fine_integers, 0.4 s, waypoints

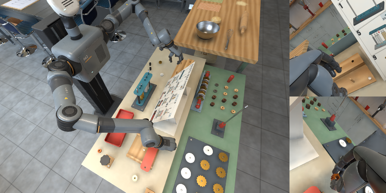R 728 -253 47, 0 -1 -100, 93 37 -1, 13, tips 17 31 123, 25 59 125, 6 60 124, -13 41 57. L 565 340 133, 0 0 -100, -99 -13 0, 37, tips 17 -20 124, 26 -74 124, 6 -74 124, -13 -41 67. Base. Camera 716 -443 857, -27 46 -85, 90 43 -5
72809,-25253,4712,17679,25949,-123,1255,1674,3080,12346,2459,5930,12506,560,6041,12444,-1339,4116,5734,56506,34008,13346,23549,-20722,-27,3748,1699,-2006,12386,2603,-7425,12447,560,-7382,12430,-1314,-4070,6702,0,0,0

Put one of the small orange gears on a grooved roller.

65256,-23769,9933,18371,25542,-128,0,1760,4126,12075,2409,5386,12327,560,5665,12298,-1327,4125,5710,56449,34008,13355,23565,-20734,5,3780,1704,-1975,12390,2593,-7430,12419,560,-7350,12441,-1316,-4069,6713,8,0,1
